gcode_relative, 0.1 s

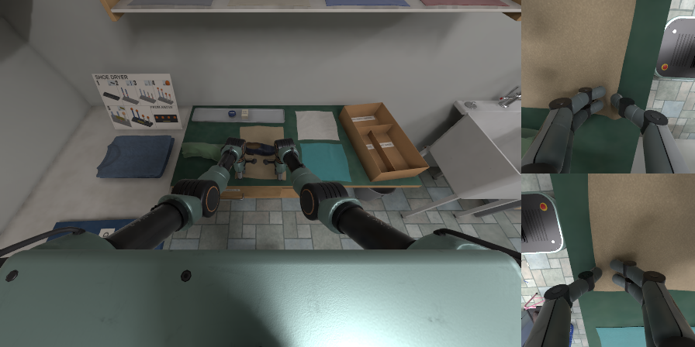R 566 -94 18, 2 1 -100, 100 0 2, 12, tips 0 -17 146, 12 11 147, -12 13 146. L 571 101 18, 2 0 -100, -100 0 -2, 8, tips 0 12 146, 12 -12 146, -12 -14 147. Base. Head 0 60. Camera 120 0 813, 49 0 -87, 0 -100 0

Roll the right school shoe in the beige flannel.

T1 G91 G1 X0.3 Y0.0 Z0.1 A0.0 B0.0 C0.0 S1.0
T1 M100 (index) 0.0 -2.1 -0.9
T1 M100 (middle) 0.0 -2.1 0.0
T2 G91 G1 X0.0 Y0.0 Z0.0 A0.0 B0.0 C0.0 S0.0
T2 M100 (thumb) 0.0 -1.5 -0.2
T2 M100 (index) 0.0 1.4 0.0
T2 M100 (middle) 0.0 -2.1 -1.0
